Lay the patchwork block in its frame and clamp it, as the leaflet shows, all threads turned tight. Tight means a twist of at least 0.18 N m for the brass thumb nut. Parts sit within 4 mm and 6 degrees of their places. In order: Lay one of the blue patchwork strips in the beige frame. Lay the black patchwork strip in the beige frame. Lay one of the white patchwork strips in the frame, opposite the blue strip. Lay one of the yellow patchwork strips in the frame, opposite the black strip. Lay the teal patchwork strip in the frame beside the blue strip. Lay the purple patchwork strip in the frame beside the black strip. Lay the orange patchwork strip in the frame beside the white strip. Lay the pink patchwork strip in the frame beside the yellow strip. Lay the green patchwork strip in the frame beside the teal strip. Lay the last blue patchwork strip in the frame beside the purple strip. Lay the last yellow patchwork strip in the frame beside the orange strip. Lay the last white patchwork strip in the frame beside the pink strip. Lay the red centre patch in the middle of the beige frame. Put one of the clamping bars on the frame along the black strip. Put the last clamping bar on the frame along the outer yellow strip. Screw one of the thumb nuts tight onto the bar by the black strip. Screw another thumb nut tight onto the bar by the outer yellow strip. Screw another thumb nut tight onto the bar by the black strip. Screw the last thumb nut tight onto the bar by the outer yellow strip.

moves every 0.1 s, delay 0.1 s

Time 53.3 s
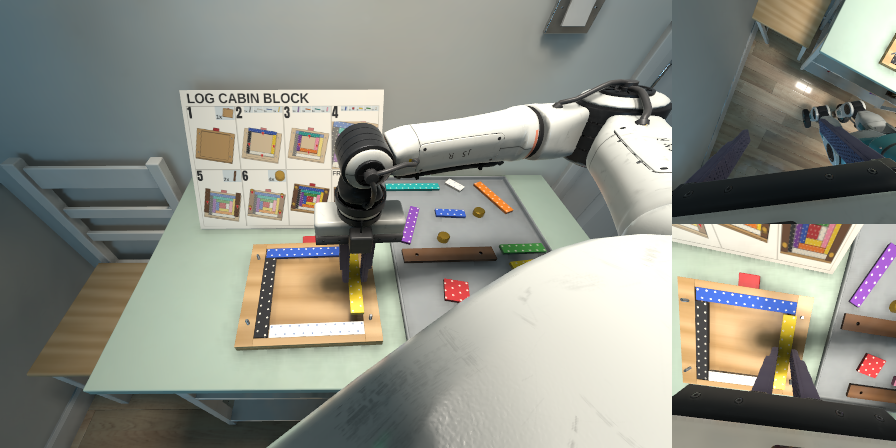C548 R505621322501600500600499505022e579547331 L388559211500600500582500557128e405502138 E466548

R500501500
hold
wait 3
R500504500
R500508501
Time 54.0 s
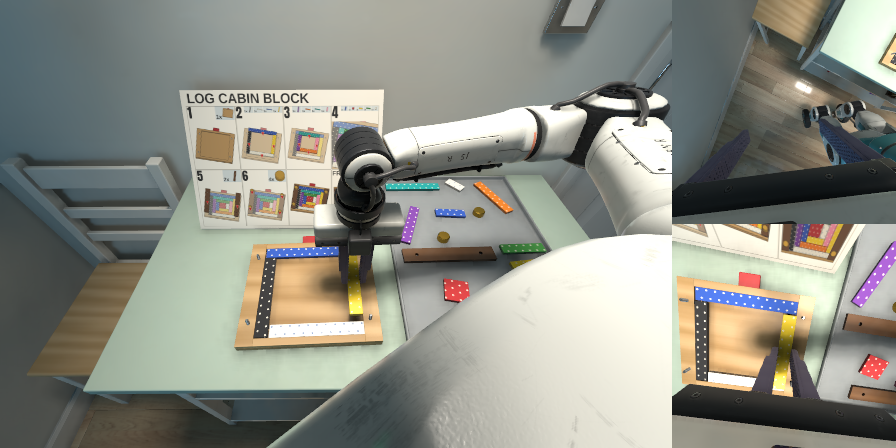C548 R505621322500600500600500505022e579548331 L388559211500600500582500557128e405502138 E466548

R500510501
R500510500
R500508499
R500506500
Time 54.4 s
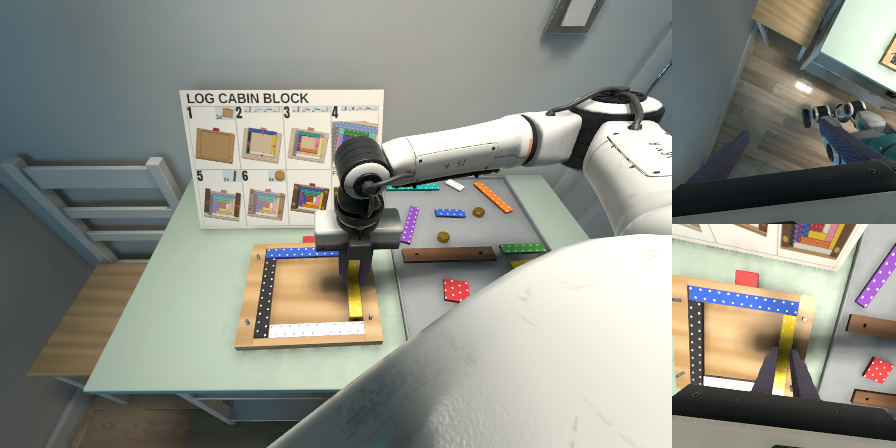C548 R505625322500600500600500505022e579550331 L388559211500600500582500557128e405502138 E466548

R501504500
hold
R501501500
R501501500
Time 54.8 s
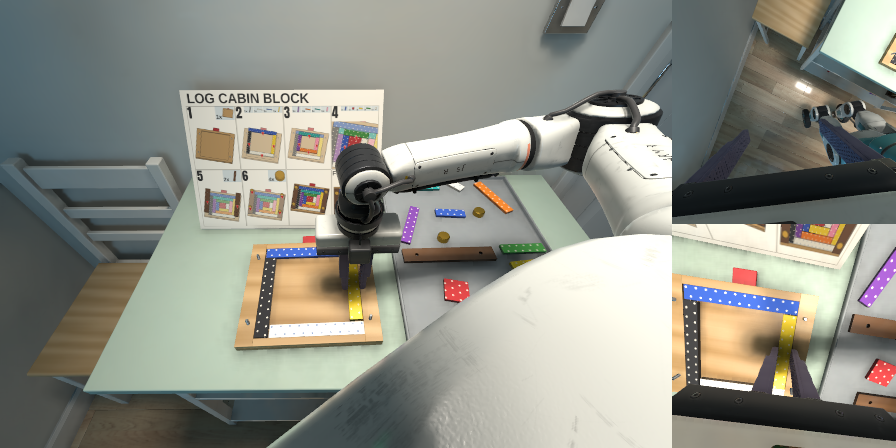C548 R505627322500600500600500505022e579550330 L388559211500600500582500557128e405502138 E466548

hold
R501500500
hold
R501500500500500500500
R500500500500500500510
R500500500500500500509
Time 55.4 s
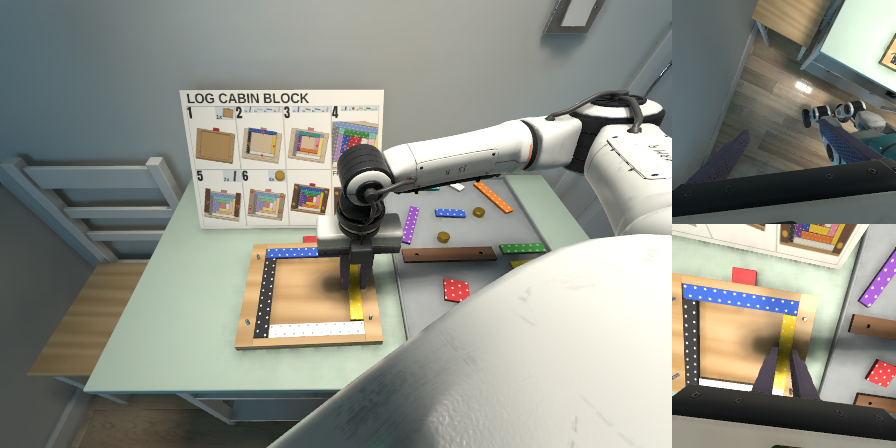C548 R505627322500600500600500505022e579550330 L388559211500600500582500557128e405502138 E466548

hold
hold
hold
hold
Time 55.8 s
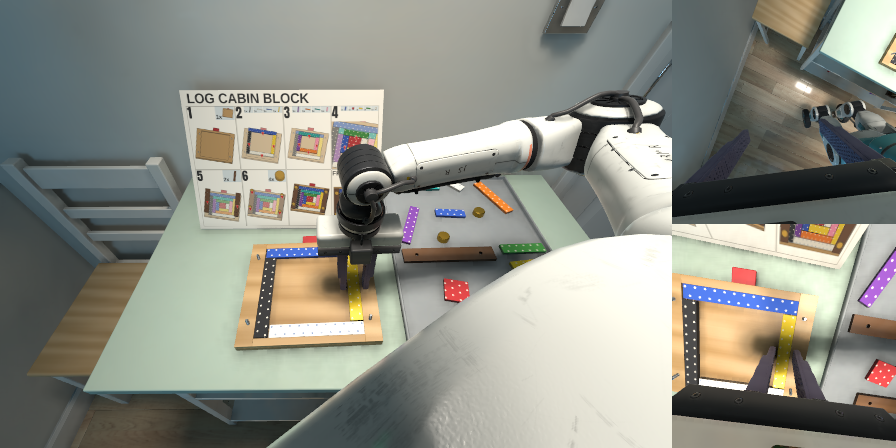C548 R505627322500600500600500505031e579550330 L388559211500600500582500557128e405502138 E466548

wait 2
R500492500
R501483501500501500497
R506478508500506500500
R510478516500511500500
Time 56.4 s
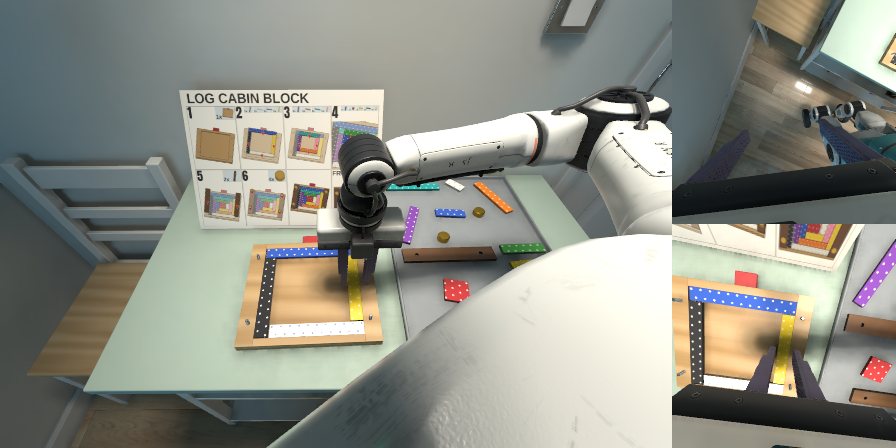C548 R506622323500600500600500504030e580549330 L388559211500600500582500557128e405502138 E466548

R514483522500515501500
R517489526500517501495
R518495529500518501500
R518498530500518501497
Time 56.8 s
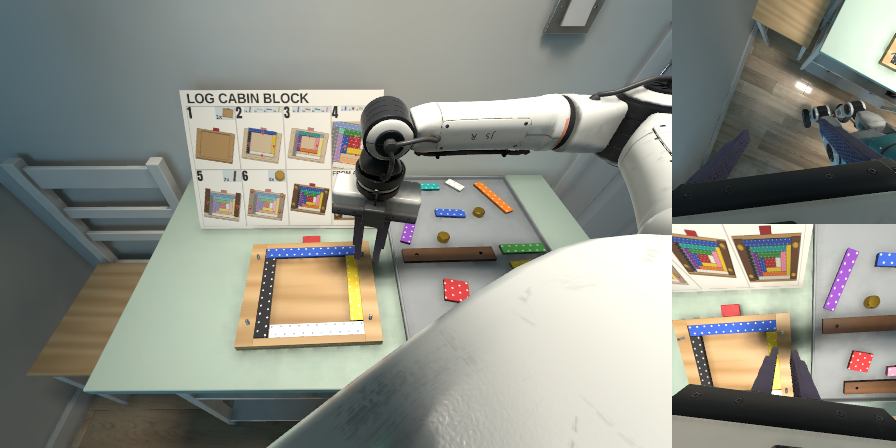C548 R512616333499600500598501480023e587545327 L388559211500600500582500557128e405502138 E466548

R519500530500518500500
R519500530501518500497
R519500530501518501500
R519500530501518501500
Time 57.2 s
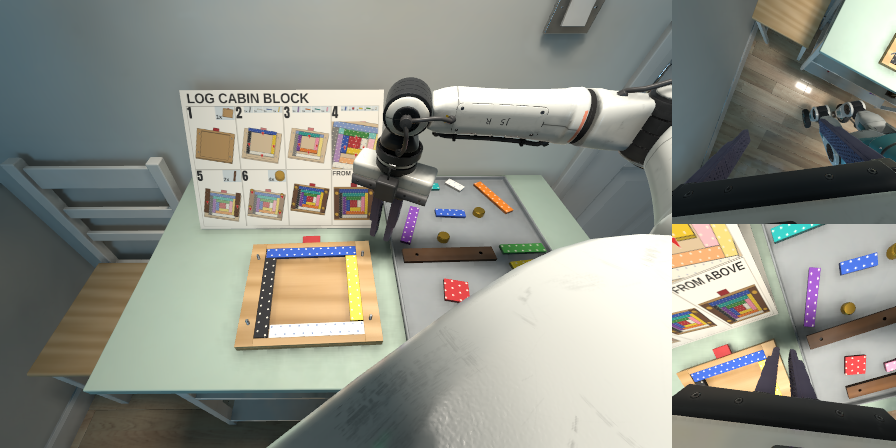C548 R520616346498600501589503454017e593544324 L388559211500600500582500557128e405502138 E466548

R519500530501518500500
R518500530501517500495e505495497
R518500530501517501500
R518500531501518501497
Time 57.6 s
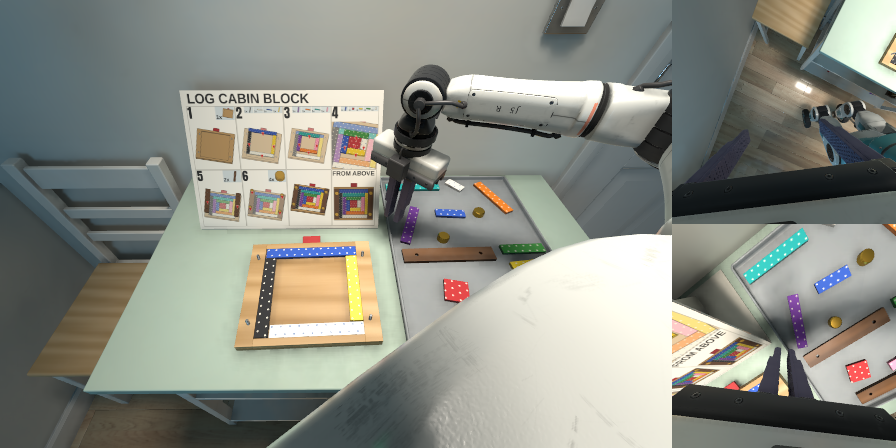C548 R528616360497600502574504432012e596543322 L388559211500600500582500557128e405502138 E466548

R518500531501518500500
R517500530501518500500
R517500530501518500500
R517500531502518500500
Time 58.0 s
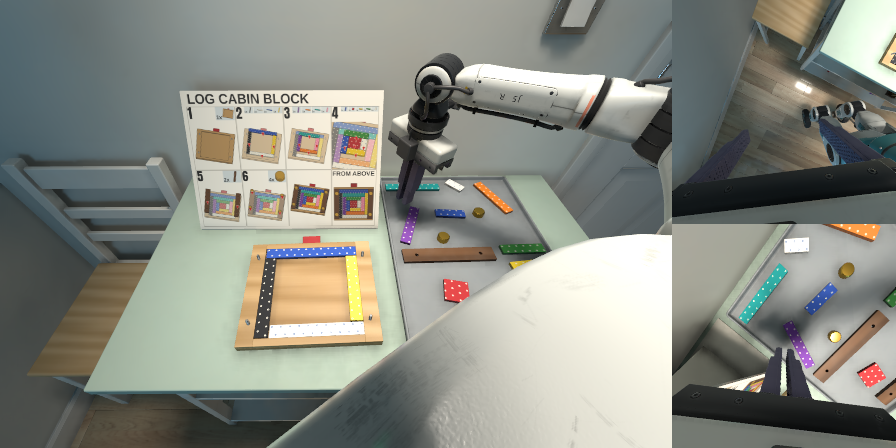C548 R542615375497600504552505415008e601542324 L394558212500600500582500557128e411502140 E466548

R516500532502517500500
R514500532501517500491
R513501533501518500500
R512504532502518500500
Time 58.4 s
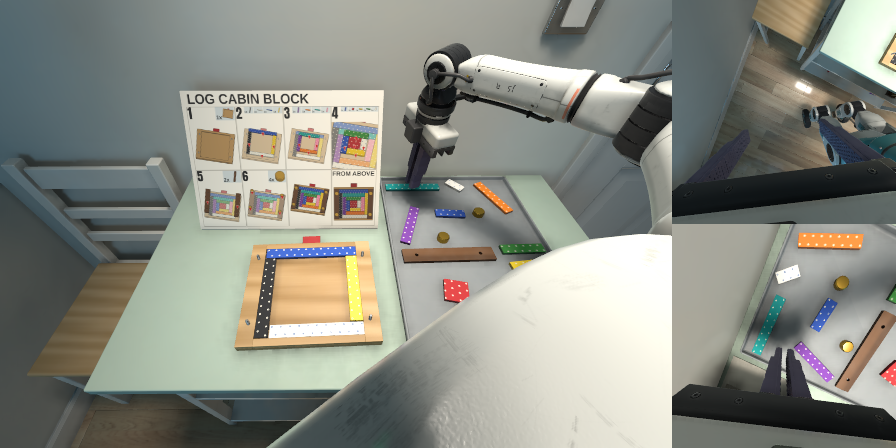C548 R546615389498600505527506404008e595542326 L391558213500600500582500557128e408501141 E466548

R511512528502517500500
R510518523502516500500
R506520514501510499500
R502517506501504499500
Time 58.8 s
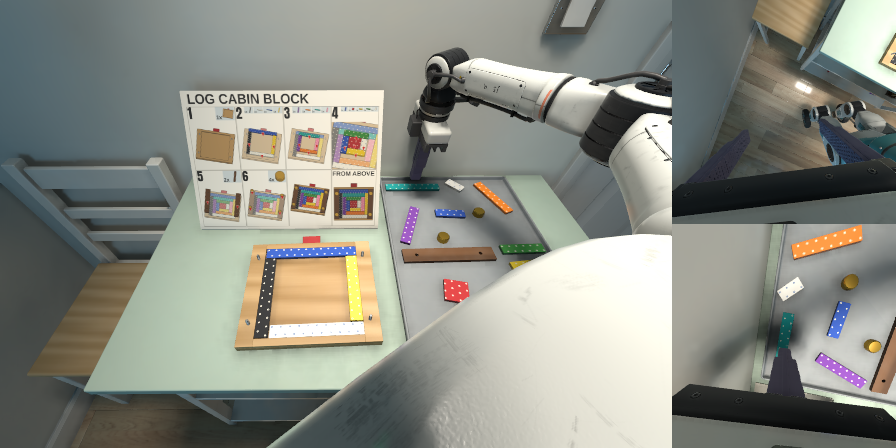C548 R553621400499600507503507400000e591545330 L394558212500600500582500557128e411502140 E466548

R500510501
R501504500
R500501500
hold
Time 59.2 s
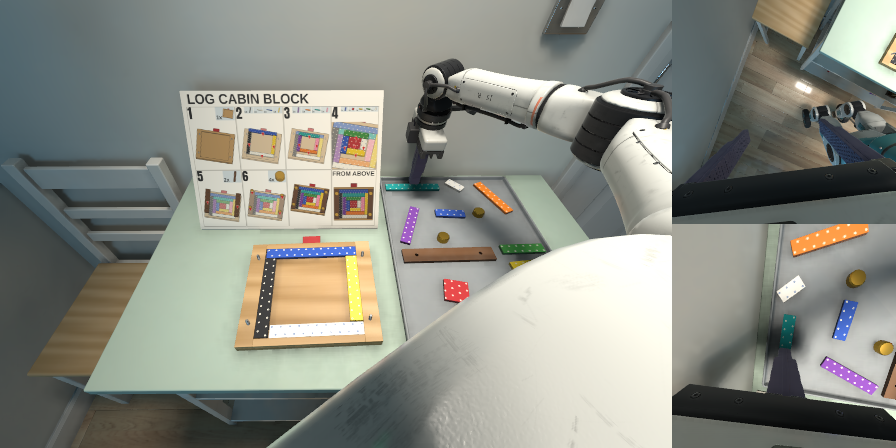C548 R551625401500600508501508400000e587546330 L391558213500600500582500557128e408501141 E466548

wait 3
R500502500
R500505500
R500507500
R500508500
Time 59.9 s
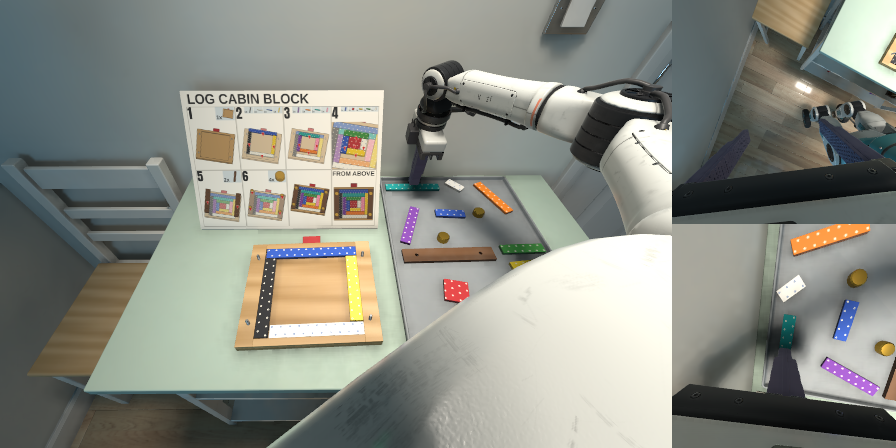C548 R553626401500600508502508400000e589547330 L394558212500600500582500557128e411502140 E466548

R500507500
R500506500
hold
R500502499
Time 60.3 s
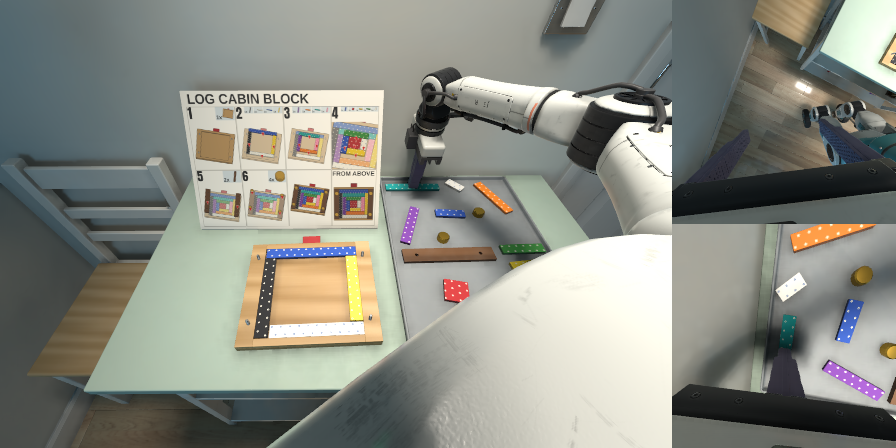C548 R553629401500600508502508400000e589548331 L394558212500600500582500557128e411502140 E466548

R500502494
R500502489
R500502486
R501502485
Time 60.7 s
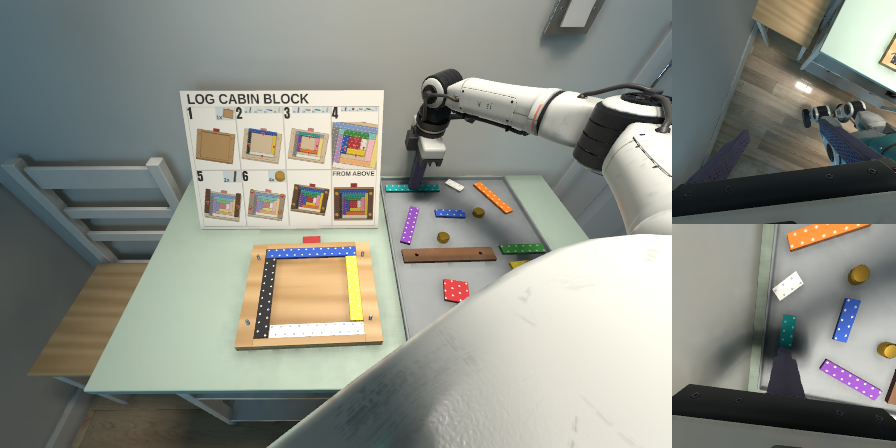C548 R551628399500600509501509400000e589548329 L391558213500600500582500557128e408501141 E466548

R501502490499500500500
hold
R500499498
R500496499499500500535
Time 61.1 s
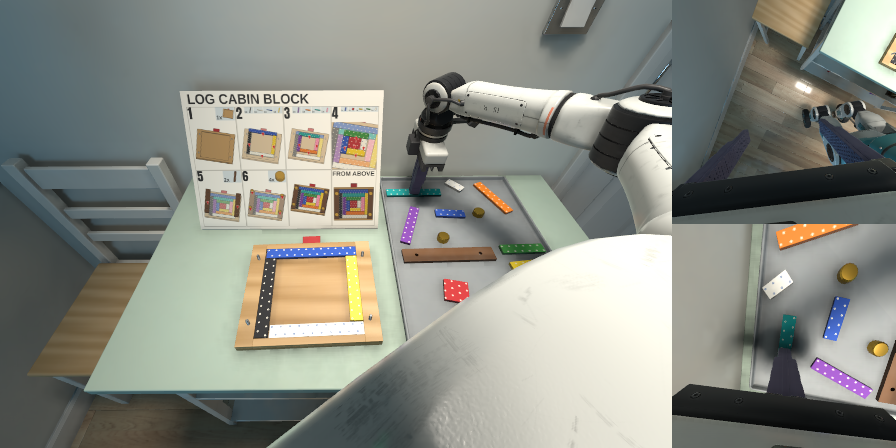C548 R551628395500600509501509400000e592547328 L391558213500600500582500557128e408501141 E466548

R501493500499500500500
R500493501497500500500
R500496502495500500500
R500498503494500500500
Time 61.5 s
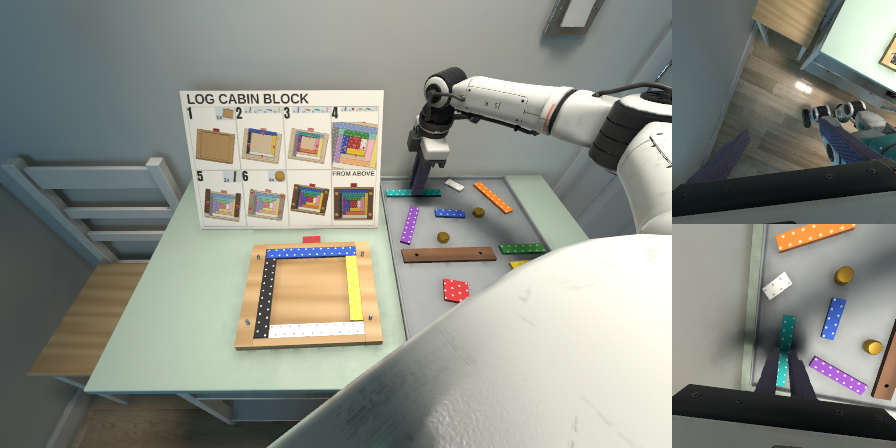C548 R551626395500600506501506400027e591546328 L391558213500600500582500557128e408501141 E466548

R500499502496500500500
R500499502
hold
hold
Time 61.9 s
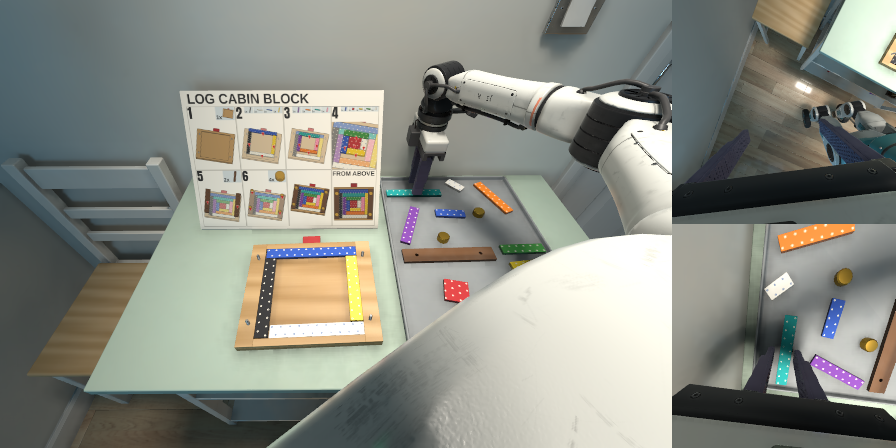C548 R553626396500600500502500400035e589547330 L394558212500600500582500557128e411502140 E466548

hold
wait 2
R499503498
R499507496500499500500
R500509497
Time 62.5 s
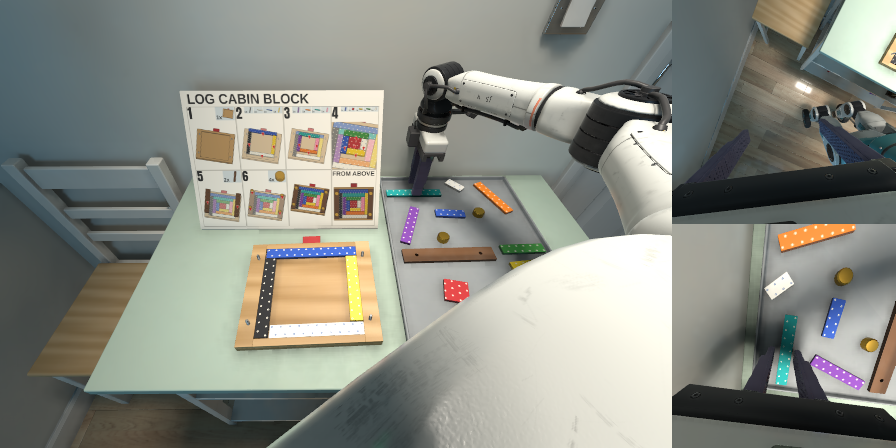C548 R553627395500600500502500400035e589548330 L394558212500600500582500557128e411502140 E466548

R500509499
hold
R500502500
R500500500500500500465
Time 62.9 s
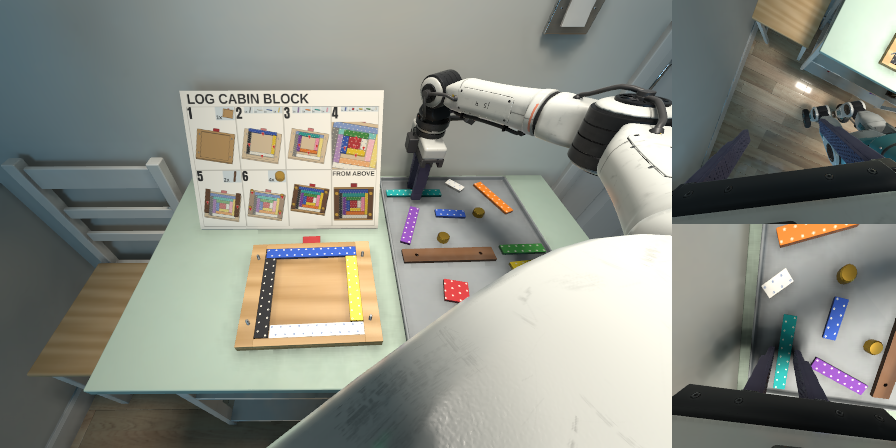C548 R553630395500600500503500400035e589549330 L394558212500600500582500557128e411502140 E466548

hold
hold
hold
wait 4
R500492500e501493501
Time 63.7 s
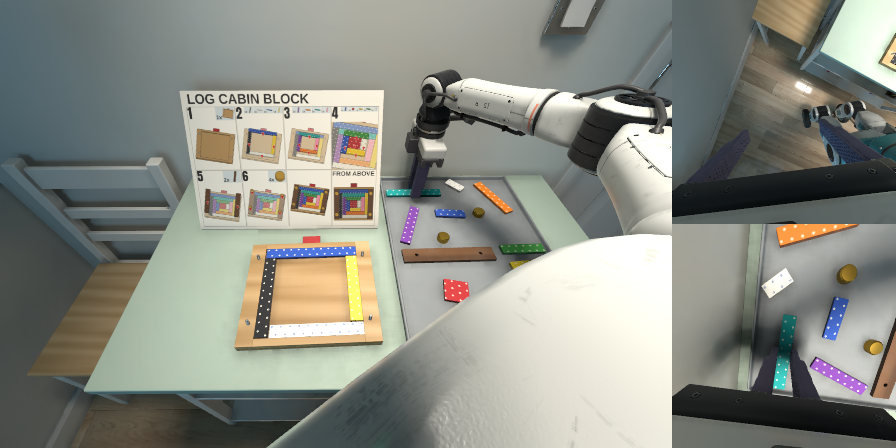C548 R553630395500600500503500400022e589549330 L394558212500600500582500557128e411502140 E466548

R500483499500499500500
R500478497500494500500
R501479494499488500500
R500481491499483500500
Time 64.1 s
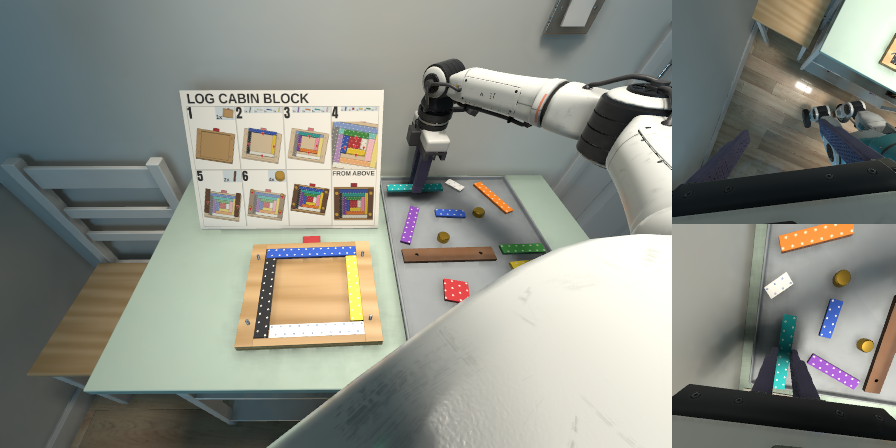C548 R547624393500600500506500400022e585546328 L388559211500600500582500557128e405502138 E466548

R500484486500481500500
R499488483500481500500
R500492480499482500500
R500496479499481500500
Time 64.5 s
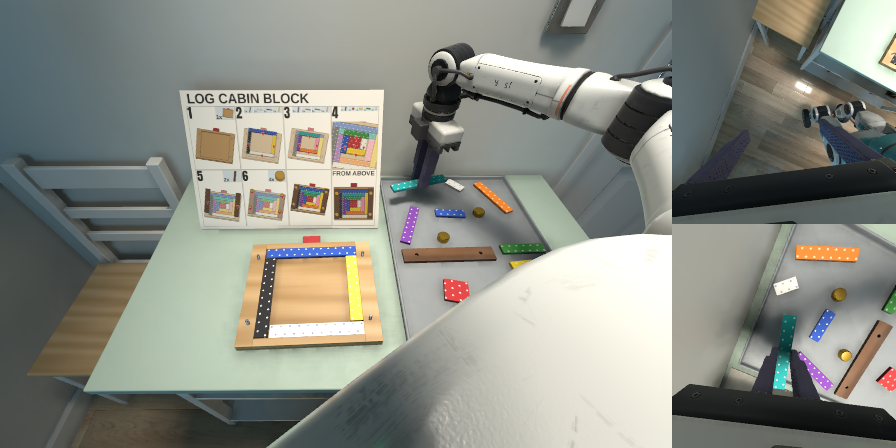C548 R547617387500600500533500406022e590543326 L388559211500600500582500557128e405502138 E466548

R499498478500481500500
R498499478500481500500
R498500479499481500500
R497500479499481500500
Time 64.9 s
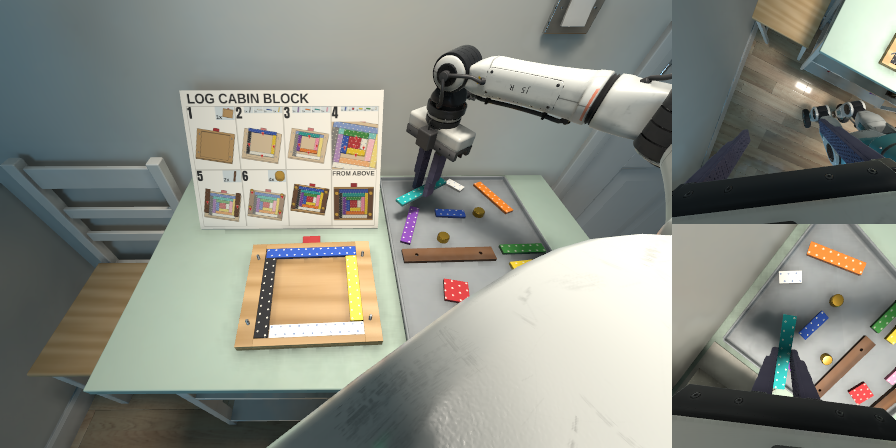C548 R546616378500600501559500419022e596542322 L388559211500600500582500557128e405502138 E466548

R495500479499481500500
R494500479500481500500
R493500479500482500500
R492500480499482500500
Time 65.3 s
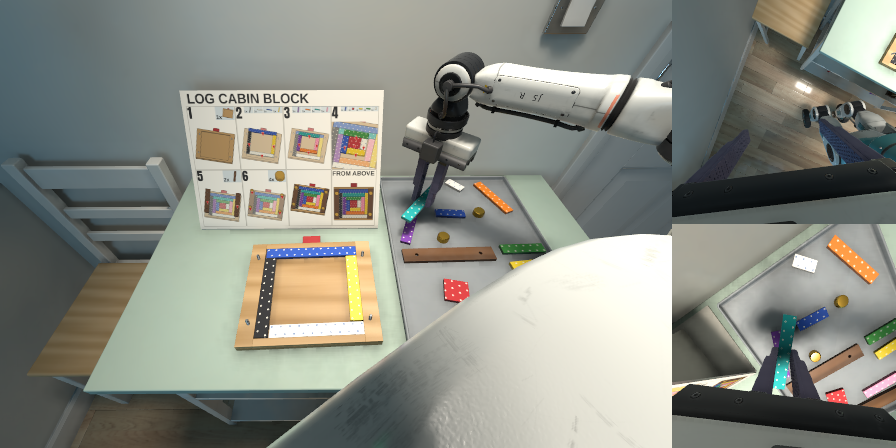C548 R545616369500600500580500439022e600541318 L388559211500600500582500557128e405502138 E466548

R491500481499481500500
R490500481500481500500
R489500481500481501500
R489500481499481500500
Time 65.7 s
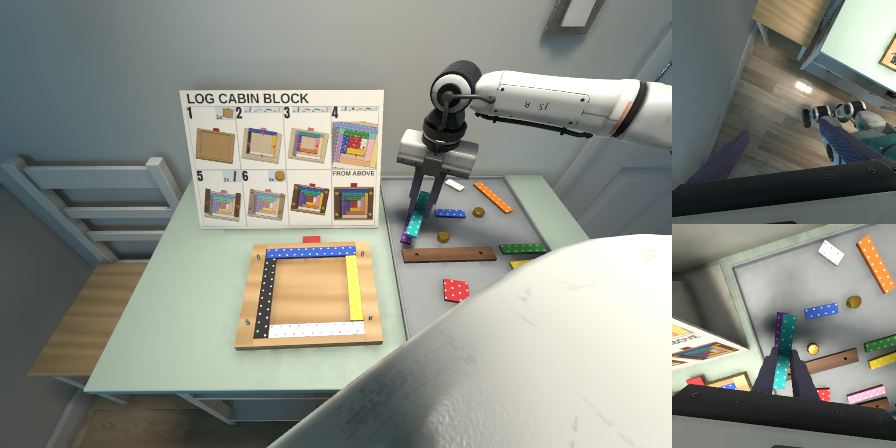C548 R541616360500600500593500464022e602541317 L388559211500600500582500557128e405502138 E466548

R489500482499481500500
R487500483500481500500
R486500483500481500500
R485500484499481500500
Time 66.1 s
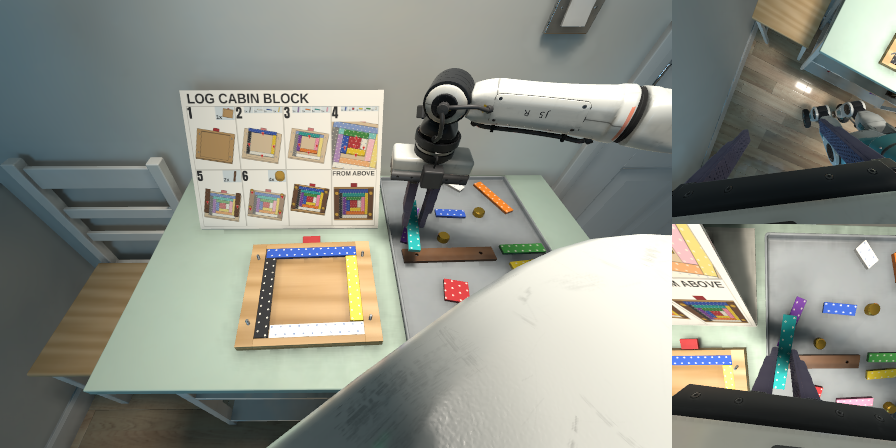C548 R536616352500600500600500493022e602541317 L388559211500600500582500557128e405502138 E466548

R485500485499482500500
R484500486500482501500
R482500487500481501500
R481500489500481500500e488500510
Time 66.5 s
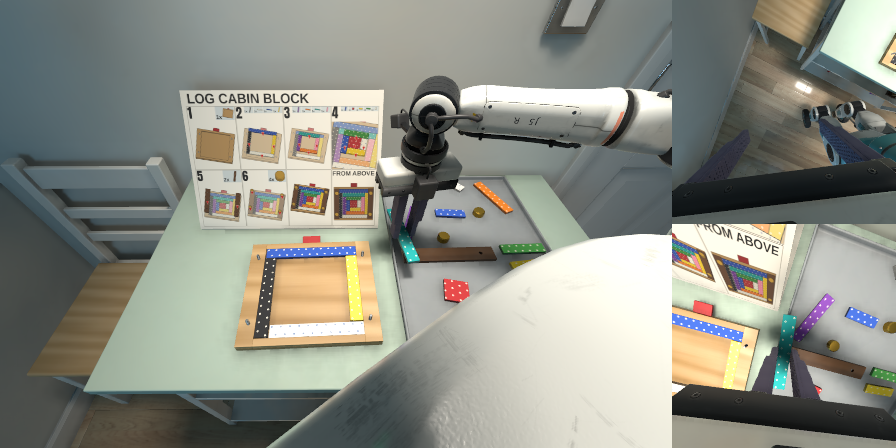C548 R529616345500600500598500521022e599542319 L388559211500600500582500557128e405502138 E466548

R481500490500481500500
R480500491500481500500
R480500492500481500500
R479500494500481500500
